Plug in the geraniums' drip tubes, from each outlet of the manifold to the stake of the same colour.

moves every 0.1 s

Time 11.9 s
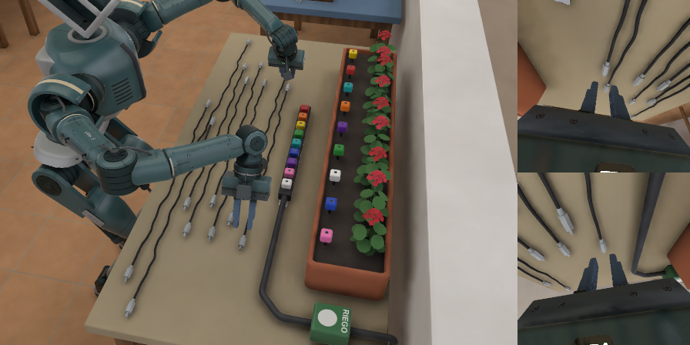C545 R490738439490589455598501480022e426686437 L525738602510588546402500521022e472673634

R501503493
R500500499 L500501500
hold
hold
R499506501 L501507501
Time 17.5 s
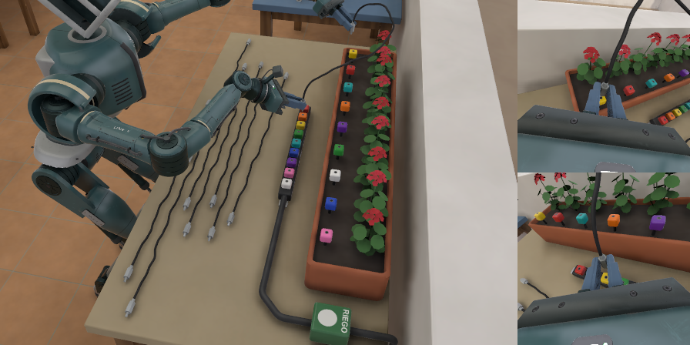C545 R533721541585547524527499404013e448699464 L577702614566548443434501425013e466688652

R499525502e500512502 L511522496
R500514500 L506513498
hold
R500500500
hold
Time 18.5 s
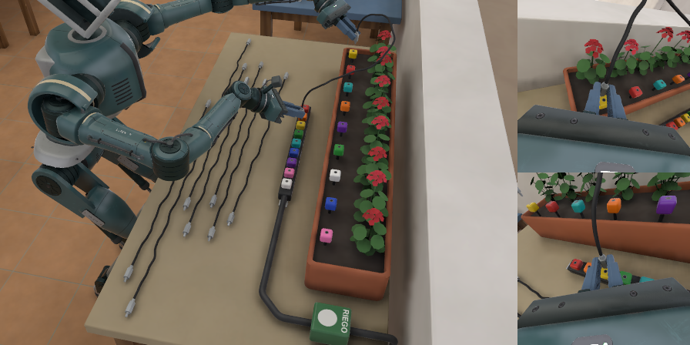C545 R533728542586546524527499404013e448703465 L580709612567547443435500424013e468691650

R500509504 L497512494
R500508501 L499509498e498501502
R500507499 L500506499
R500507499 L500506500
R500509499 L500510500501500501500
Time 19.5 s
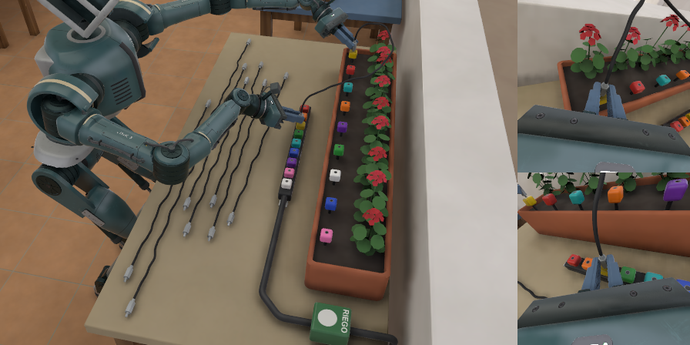C545 R533734543586544524527499404013e448707466 L579715610567546443435500424013e467694651

hold
hold
hold
hold
R500515500499500504500 L500516500502500503500
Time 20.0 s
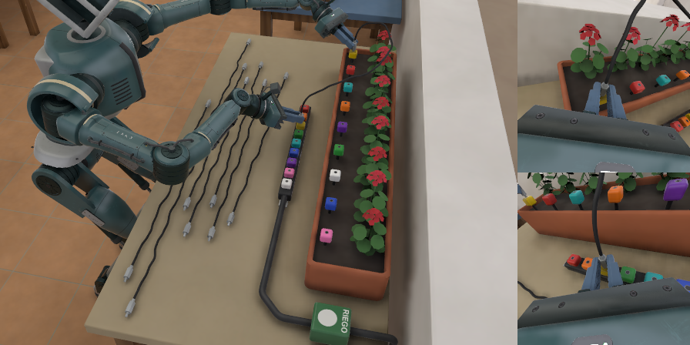C545 R533734543586544524527499404013e448707466 L579715610568546443435500424013e467694651

R500522500 L501524500503500504500
R500528500 L501530500502501504500
R500533500 L501535500502501504500
R500534500498500509500 L501534500505501506500
R501533500497500513500 L501534500508501510500
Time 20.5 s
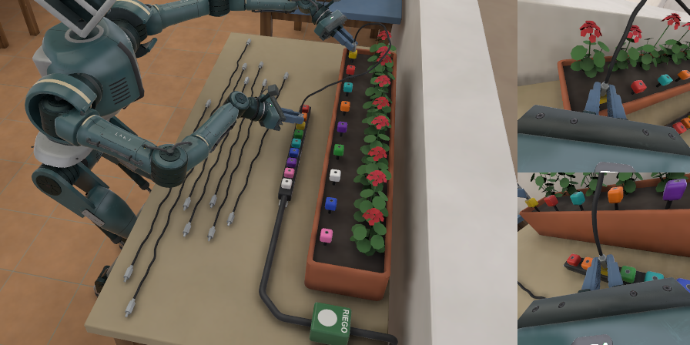C545 R533735543588542524527499404013e447709466 L579717610569545443436501423013e467695651

R500532500497500511500 L501534500506501509500
R500527500499500507500 L501531501504501506500
R500517500500501504500e500500500 L501520501502502504500
R500507500500501503500 L501507500502502503500
R500500500499500502500 L500500500501501502500
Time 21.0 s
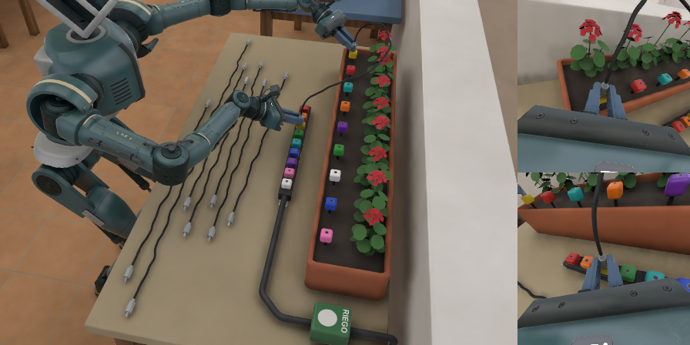C545 R533735543586544524527499404013e448708466 L579717610567546442435500424013e467695651

R500495500 L500495501
R500493500500500501500 L500493501
hold
R499493500
hold
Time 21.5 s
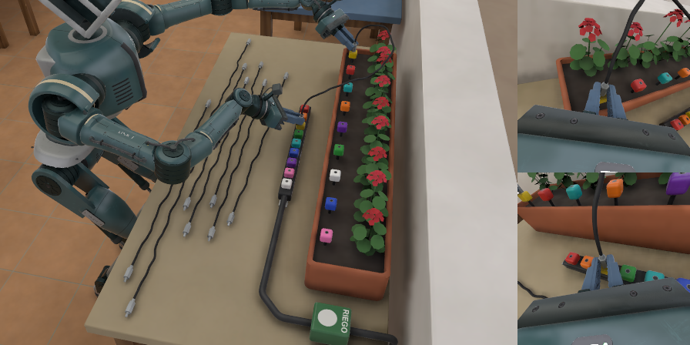C545 R533735543585547524527500404013e448706466 L579717610566549443434499424013e467693651

hold
hold
R499497500500500498515 L500497501499499498515
R499499500 L500500501
R499500500
R497507498 L498503501
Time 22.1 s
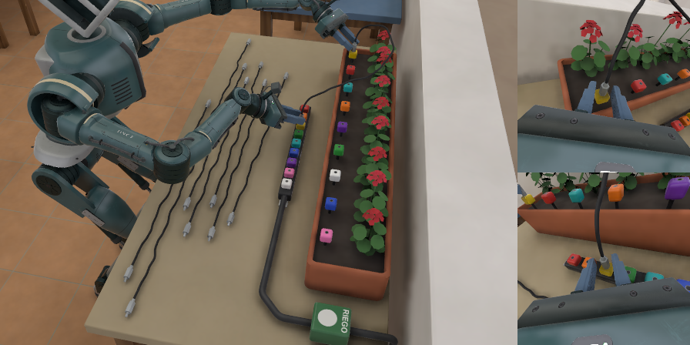C545 R533734543586546524527499404028e448706466 L579716611567547443435500424028e467694651

R489497495 L490495505501501500500
R480486492 L481486511503502500500
R478483490498499502500 L477484512508504502500
R481485489496497504500e494481484 L477488508512507505500
R484485487494496506500e494475485 L477491505515509506500
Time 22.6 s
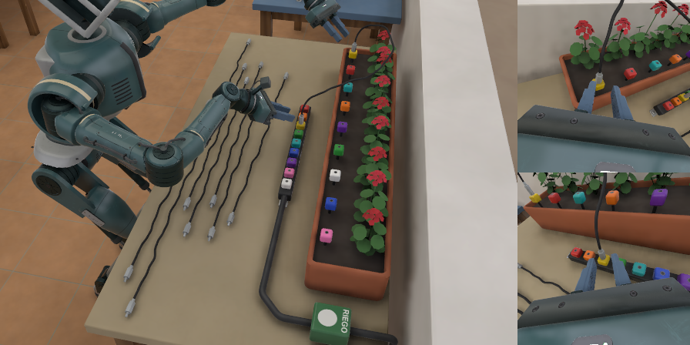C545 R524727538583550524530497405028e445702459 L569710615560558445429507430028e462689658

R484485485492495508500e493473485 L476492506516509506500
R484485483491494509500e492473486 L476493504516508505500e498491502
R484486481491493509500e490474486 L476495503516508505497e496484502
R485486479491493509500 L476495502516509505500
R485485476490493510497 L475495501515509506500
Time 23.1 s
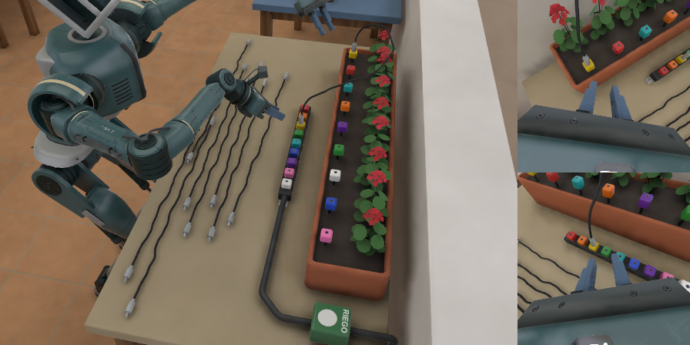C545 R515719528571566524542487410028e440688451 L556706617546578457418518446025e459681660

R486486472489493511497 L474498500515508506500
R486488469488492511500 L475498499515508505500
R485489468488492512500 L477499500515508505500
R485490467488492512500 L479500499513507505497
R486492466488492512500 L482501498511506504500
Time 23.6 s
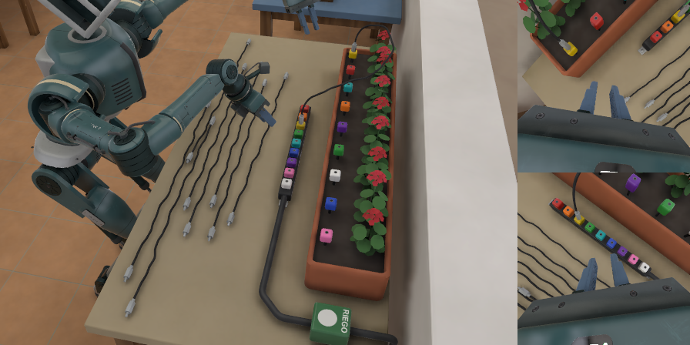C545 R507713511552584516558479421025e433679445 L543706617533590473410522463022e457676660

R487493465488492511497 L483501497510506504500
R488495465488491511500 L484502497510505504500
R488497464488492512500 L486504498509505503500
R488498464488492512500 L487505498509505503500
R488500464488492511500 L488506499509505503500
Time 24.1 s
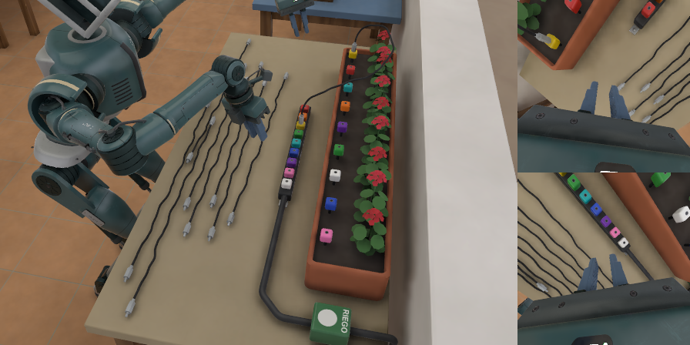C545 R500711492531595503574478437022e429675442 L536707616526596487406522476022e457674660

R487503464488492511500 L489508498508505503500
R487505465487492512500e495493498 L489511499509505503500
R487507465487492512500 L489513500510505504500
R487510466488492512500 L490515500511505504500
R486514467488492511500 L491519500512506504500
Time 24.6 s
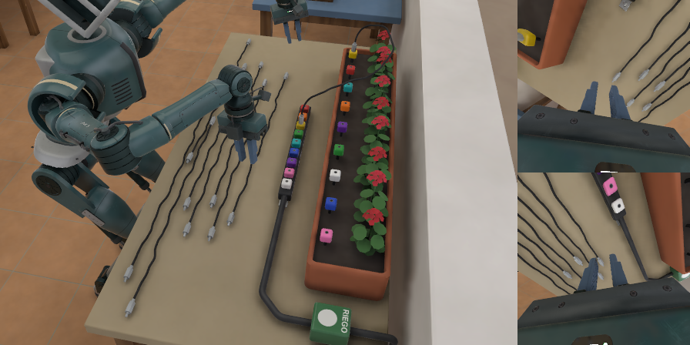C545 R493715474511598484587483453022e427673440 L530714616519598503403520489022e458673658

R486517470488492511500 L492522501513508505500e505498493
R487520474488492511500 L493523503515508505500
R488521478489493510500 L494523503516508505500
R488523482490493510500 L494525503516509505500
R490524485491493509500e503501502 L495525504515509506500
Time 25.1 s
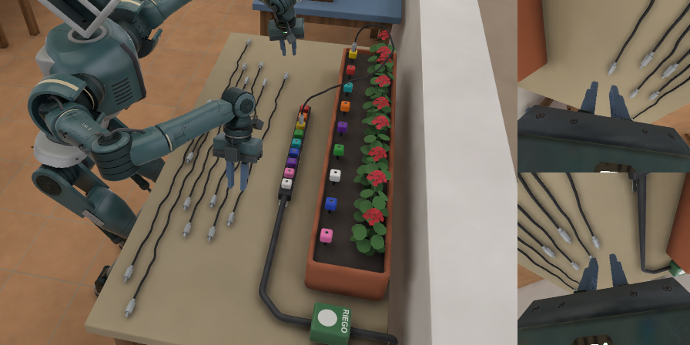C545 R486726461496594465595493469022e426676439 L526726618513595528401511509022e462673653

R491524489491494508500e503496504 L495525504515508506500
R491522491491495508500e505498505 L496525505515508505500
R492522494494496506500 L497524505512506504500
R494520496497498503500 L498521504508504502500
R496513498 L498513502504502501500
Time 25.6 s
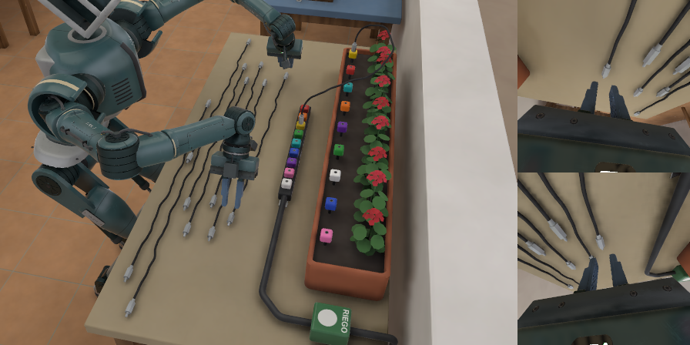C545 R482737458489588454597499476022e428677440 L524739620510588547402500521022e467676648

hold
hold
hold
R500510500500501500500 L501510501499501500500
R500521500500502500500 L501521502500502500500
R500525500 L501525502
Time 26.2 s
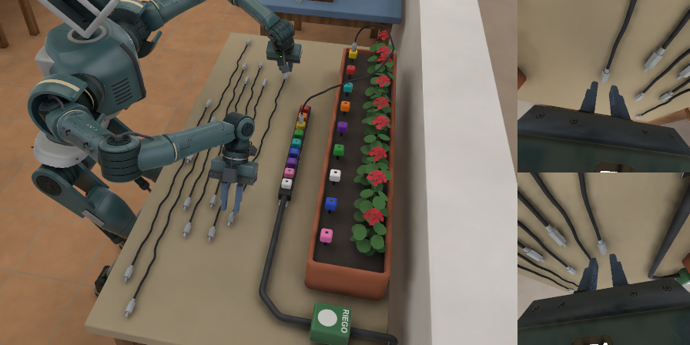C545 R482742457489588454597499475022e428680440 L525743620511588546403499523022e467678648

R500521501 L500520500500501500500
R499514500 L500514500
R500509500 L500509500
R500505500 L500505500
L500502500
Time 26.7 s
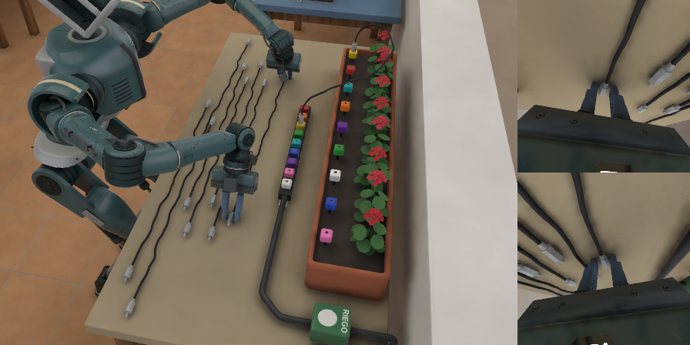C545 R482749458489588454597499474022e429683440 L525750620511588546403500524022e468681648

R500502500 L500502500
R500502500500500500478 L500502500500500500478
hold
hold
hold
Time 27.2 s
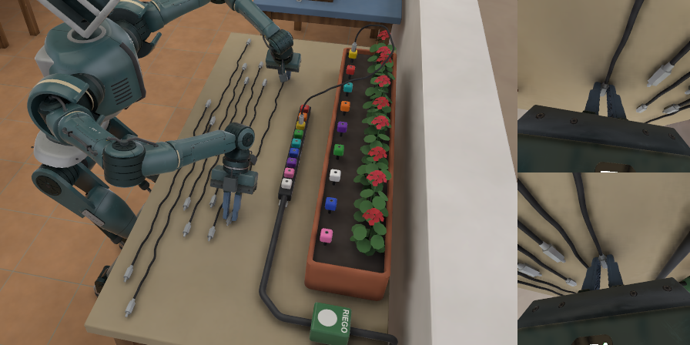C545 R481749458488588454597499474013e429683440 L524750620511588547403500524013e468681648

R501500500501500499500 L501500500
R502487501503502497500 L501487497498499500500
R504472501506504495500 L501472494496498499500e496485501
R505461500509506491500 L501462490493496497500e494483503
R506461498511508489500 L502462487490494497500
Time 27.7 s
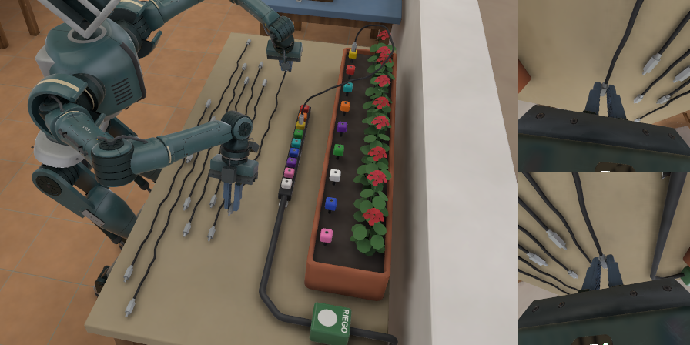C545 R483737458495593464594492468013e425679437 L525738617512591540402504520013e467676649

R509461495512509488500 L505463483489493497500
R511463493512509488500 L506465481488494496500
R513464490513509487500 L507466477488494496500
R514465488513508487500 L508468475488493496500
R515467485512508488500 L509470471488493496500
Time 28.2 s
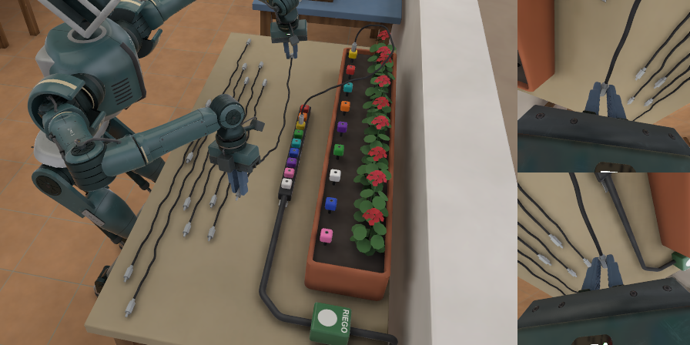C545 R489717453513598486585482450013e415676431 L528720605514597521401513505013e466671647

R517468483512509488500 L510471468487493496500
R518470482512509488500 L510474466487493496500
R519471479512509487500e490497496 L511476464487493495500
R520473478513508487500 L511477461487493495500
R520474477513508487500 L511478458486492495500
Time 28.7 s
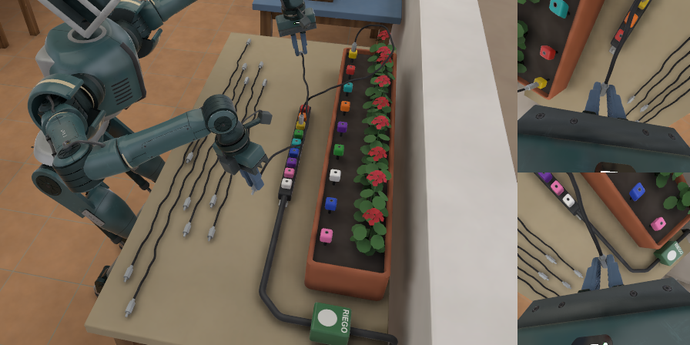C545 R499701442535594505570478432013e410675429 L534707586521598499403521488013e469667639

R520477476512509488500 L510480455485492495500e505493481
R521477475512509488500 L510482452484492495500
R520479476511508488500 L508483449484492495500
R519481476511508488500 L506485446484491495500
R516485477510508489500 L503488445484491494500
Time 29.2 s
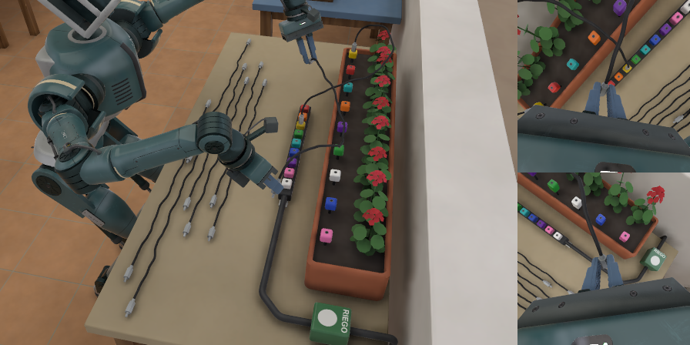C545 R509690429556581518554481418013e411676429 L538698558532592476409523466013e472665628

R514488479509507491500 L500490444483491494500
R513490481507505492500 L497494444483491494500
R511494484506504493500 L495497445483491495500
R510498487505504494500 L492501444483492495500e502499485
R510500489505504495500 L489505444483491494500
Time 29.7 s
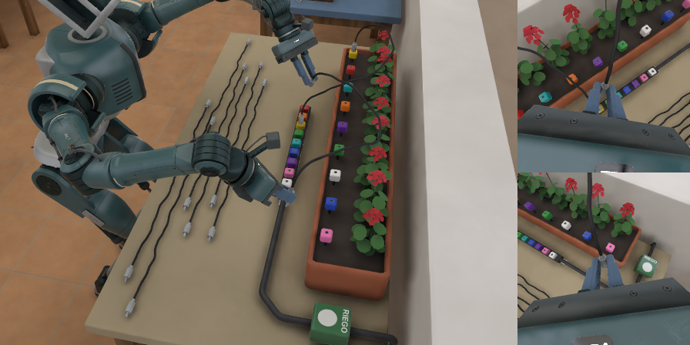C545 R516687420567571522544485412013e413677430 L536696528547577456418518445013e474665619

R510503492505503496500 L486510447484491494500
R511506494504503495500 L484515449483491495500
R515509497505504494500 L484521452483491495500
R519512500507505493500 L483527456484491495500
R524517504510507491500 L483535463484491496500
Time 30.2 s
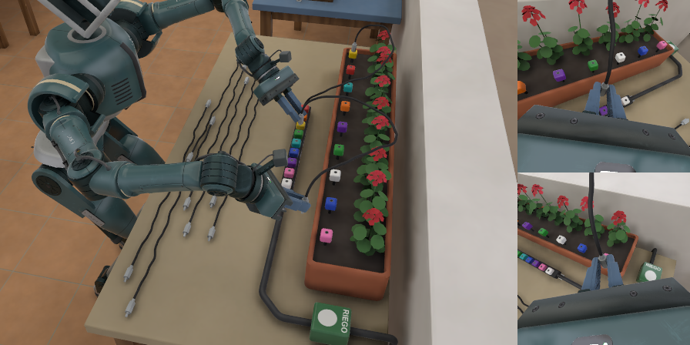C545 R524691418576560524536491407013e416682430 L527707502562556445431507428013e475668607

R527521505511507489500 L485539471485492496500
R526525504509506490500 L488540479490495497500
R524528503507505493500 L492539487
R518526502504503496500 L497533494e503521492
R513523500 L499527498e502516495
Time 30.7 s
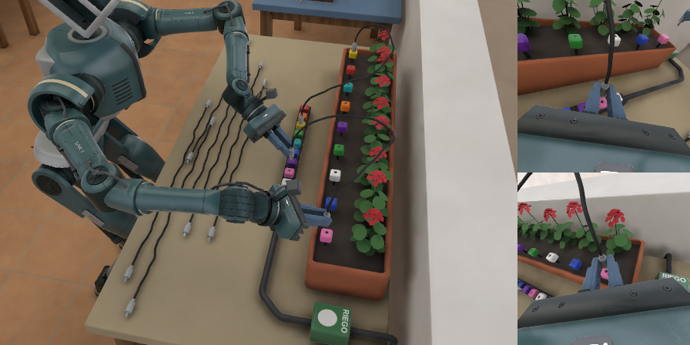C545 R536705420585547524527499404013e419692431 L522727494567547443435500424013e478683599

R506513499 L500514500e501509498
L500505500e500502499
hold
hold
hold
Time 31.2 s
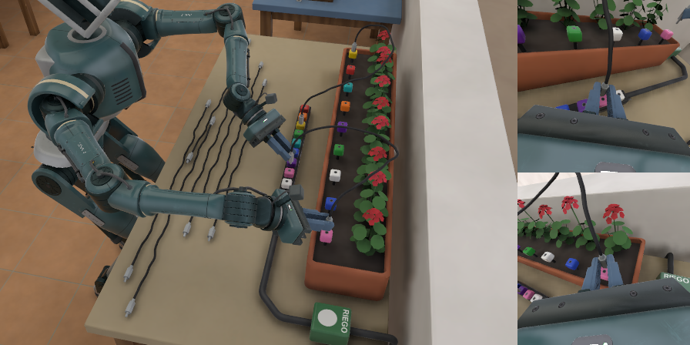C545 R537707419585547523527499404013e421693432 L522730494567547443435500424013e479685598

R500500500
R500503502 L499502498
R500507506500500499500 L499508495
R500510506 L499511494
R500509503 L499509497
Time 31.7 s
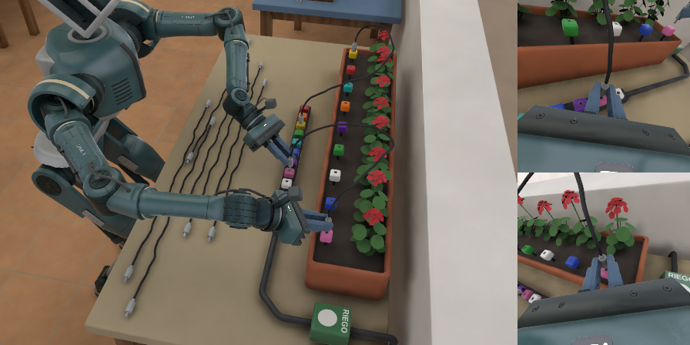C545 R537710421586546523527499404013e419695431 L521733492567547443435500424013e479687597

R500507501 L500507500
R500506500 L500507501
R500508500 L500508500
R500511500500500501500 L501511500
R500511500 L501512500
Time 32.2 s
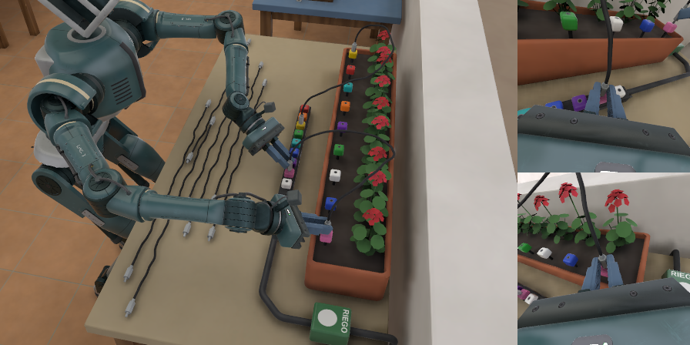C545 R537713421586545523527499404013e419697431 L521735492567546442435500424013e479690596

R500511500 L501511500
L501510500502500502500
hold
L501510500
hold
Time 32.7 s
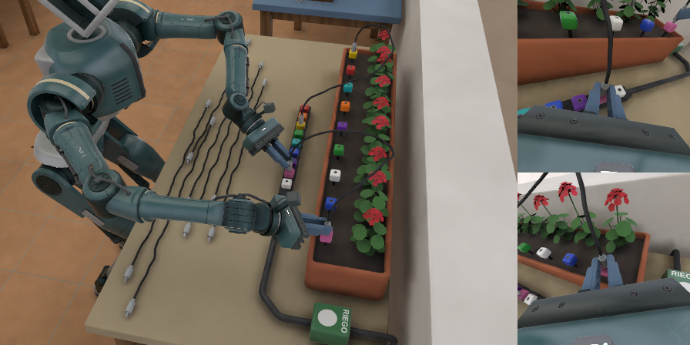C545 R537713421586545523526499404013e419697431 L521736492567546442435500424013e479690596

hold
hold
R500516500500499504500 L501517500502500503500
R500524500 L501523500e500507495
R500531500 L501529500e499509495
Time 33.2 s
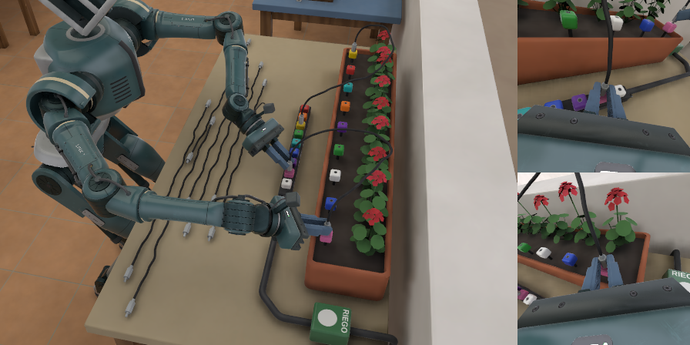C545 R537714421587543523526498404013e419697431 L521736492568545442435500424013e479691596

R500537500e500509501 L502534500
R501537500498499510500 L502533500505499506500
R500534500497499514500 L501531500508499509500
L501531500507500508500
R500531500500499507500 L501529500505500506500
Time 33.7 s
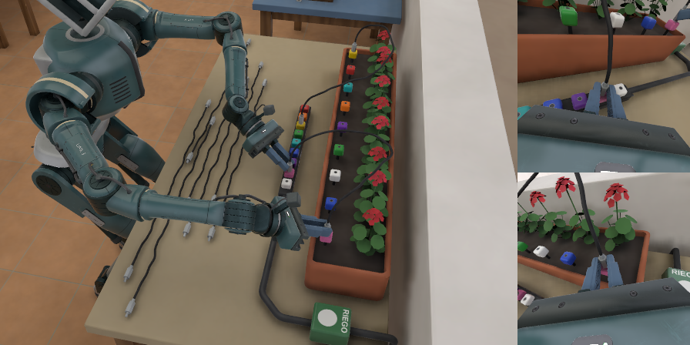C545 R537715421587545522526498403013e420697432 L521737492568546442435500424013e479691595

R500520500501498505500 L501519500503500504500
R500508500500498504500 L501508500502500502500
R500500500500499503500 L501501500
R500495500 L501496500501500502500
R500494500 L501494500
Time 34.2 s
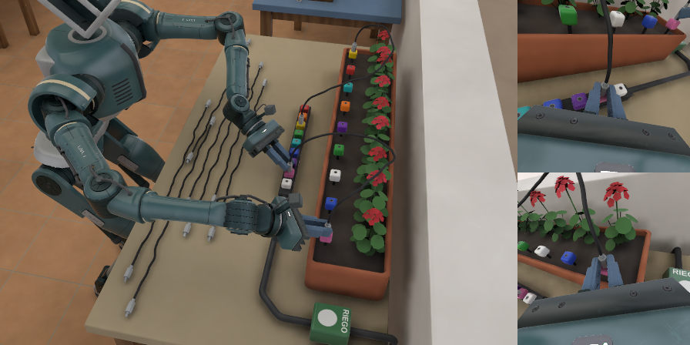C545 R537715421585547523527499404013e419697431 L521737492567548443435500424013e479691596

hold
hold
hold
R499497500500500498515 L500497501499500498515
R499499500 L500499501
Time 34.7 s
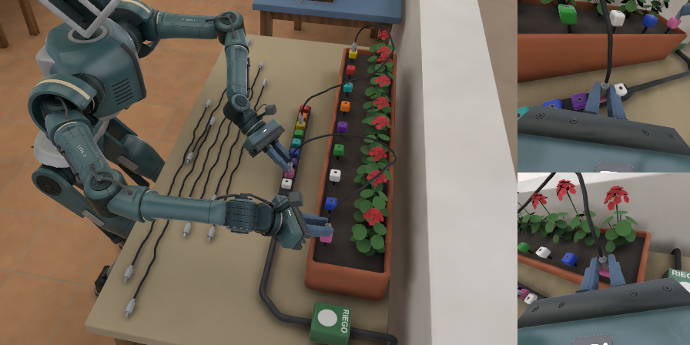C545 R537713421586546523527499404022e419696431 L521737492567548443435500424013e479690596

R498504500 L501500501
R498504500 L499498502
R487495499 L492490510e501492510
R476487498499499502500 L484484518e501484518
R470484499494496506500 L483480522503501501500
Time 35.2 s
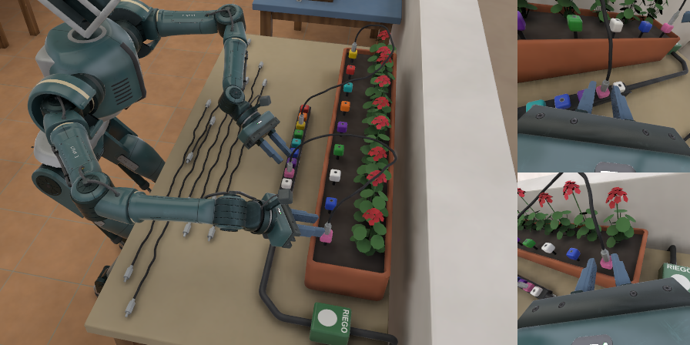C545 R530710421585548524528498404028e414695428 L517732497567547443435501424028e479687601

R471486503490493510500 L485480524507503502500
R472489506488491512500 L488481526510505504500
R472491508487491512500 L491482529512507505500
R472493510487491512500 L493483532514508505500
R473494512488491513497 L494483535515508505500e487467526
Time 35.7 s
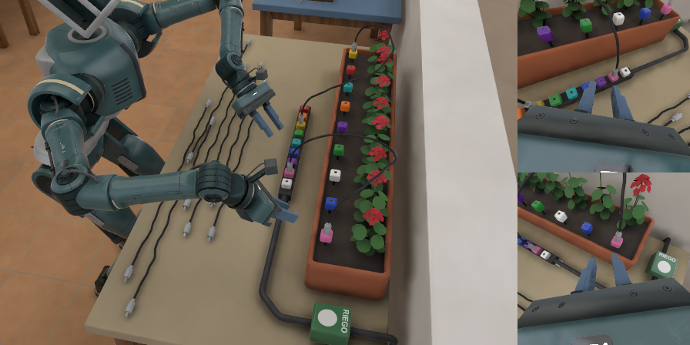C545 R515705425568570522544484412028e407687425 L512722513557563448427511433028e476671614

R473495513488491513500 L496484538515508505500e486471527
R474496514488491512500 L497485541516508506497
R476498515488492511500 L499487543517508506500
R478500514489492511500 L500489544517509506500
R480501513490493510500 L501491545517509506500
